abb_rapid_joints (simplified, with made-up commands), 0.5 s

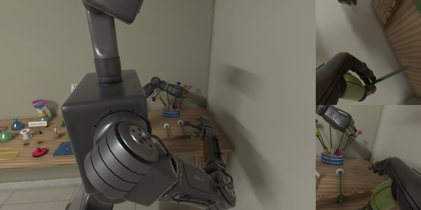R joints 45 -8 -73 69 57 -19 10, 405 316 116, -11 65 -75, 56 67 49, 96, tips 15 -12 123, 21 106 124, 4 106 125, -13 107 122, -28 104 102. L joints -11 41 46 96 -100 62 60, 430 598 199, 75 49 -44, -49 86 12, 3, tips 15 -37 125, 24 -55 126, 6 -56 126, -10 -40 63, -22 -39 57. Torso joints 456. Base. Camera 63 -461 637, 16 90 -41, 98 -19 -4
T_ROB_R: MoveAbsJ [44.5,-7.8,-73.4,68.8,56.9,-19.4,9.9], v10, fine, tool0;
T_ROB_R: g_MoveTo 96.0;
T_ROB_R: Set_thumb [15.0,-12.0,123.1];
T_ROB_R: Set_index [21.1,105.6,124.2];
T_ROB_R: Set_middle [4.0,106.3,125.3];
T_ROB_R: Set_ring [-12.5,106.7,121.6];
T_ROB_R: Set_little [-28.1,104.4,102.2];
T_ROB_L: MoveAbsJ [-11.0,41.3,46.3,96.1,-100.0,62.3,60.3], v10, fine, tool0;
T_ROB_L: g_MoveTo 3.5;
T_ROB_L: Set_thumb [14.8,-37.1,125.0];
T_ROB_L: Set_index [23.9,-55.2,125.9];
T_ROB_L: Set_middle [6.5,-56.1,125.8];
T_ROB_L: Set_ring [-10.3,-40.2,63.4];
T_ROB_L: Set_little [-21.6,-39.4,57.0];
Set_torso [455.7];
Set_base [0.0,0.0,0.0];

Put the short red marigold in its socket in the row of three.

T_ROB_L: MoveAbsJ [-12.3,40.6,48.1,90.0,-95.9,60.3,32.1], v80, fine, tool0;
T_ROB_L: g_MoveTo 0.5;
T_ROB_L: Set_thumb [15.1,-41.2,124.0];
T_ROB_L: Set_index [23.3,-52.7,125.1];
T_ROB_L: Set_middle [6.3,-54.4,125.0];
T_ROB_L: Set_ring [-10.5,-40.4,63.2];
T_ROB_L: Set_little [-21.3,-39.4,56.8];
Set_base [-0.2,-0.1,0.0];
